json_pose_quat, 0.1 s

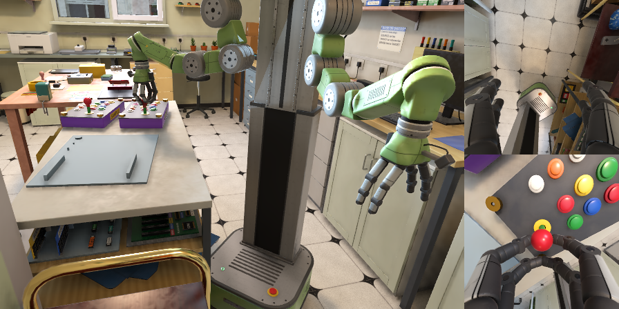R 87 -583 113, -1 7 -100, -100 -4 0, 26, tips 19 -20 145, 18 22 145, -18 4 139, -18 -4 139. L 417 462 138, 0 0 -100, 79 -62 0, 126, tips 18 74 147, 18 -74 147, -18 -74 147, -18 74 147. Base. Camera 1109 442 494, -80 -45 -41, -50 86 3
{"right": {"position": [0.087, -0.583, 0.113], "rotation": [0.024, -0.721, 0.692, 0.027], "gripper": 0.026, "thumb": [0.019, -0.020, 0.145], "index": [0.018, 0.022, 0.145], "middle": [-0.018, 0.004, 0.139], "ring": [-0.018, -0.004, 0.139]}, "left": {"position": [0.417, 0.462, 0.138], "rotation": [0.000, -0.899, -0.438, 0.001], "gripper": 0.126, "thumb": [0.018, 0.074, 0.147], "index": [0.018, -0.074, 0.147], "middle": [-0.018, -0.074, 0.147], "ring": [-0.018, 0.074, 0.147]}, "base": [0.000, 0.000, 0.000]}

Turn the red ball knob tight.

{"right": {"position": [0.091, -0.585, 0.115], "rotation": [0.026, -0.639, 0.768, 0.025], "gripper": 0.011, "thumb": [0.018, 0.022, 0.116], "index": [0.018, -0.035, 0.100], "middle": [-0.018, -0.033, 0.107], "ring": [-0.018, 0.033, 0.108]}, "left": {"rotation": [-0.001, -0.899, -0.438, 0.001]}}
